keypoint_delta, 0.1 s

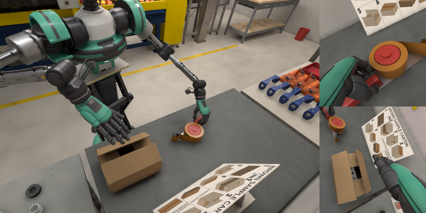R -175 473 366, -20 98 6, 93 21 -30, 29, tips 55 104 74, 27 143 97, 4 153 102, -18 145 98, -39 122 86. L 269 760 656, -22 96 -14, -55 -1 84, 17, tips 16 -37 124, 21 -72 125, 4 -68 125, -13 -65 121, -28 -67 109. Base. Camera 796, 5 70 71, 100 -7 0

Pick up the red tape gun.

R500500500504501499496499501t500500500m500500500r500500500l500499501 L500500500508499486491499512t502477490i499514497m500508497r500504499l500501500 B500500500
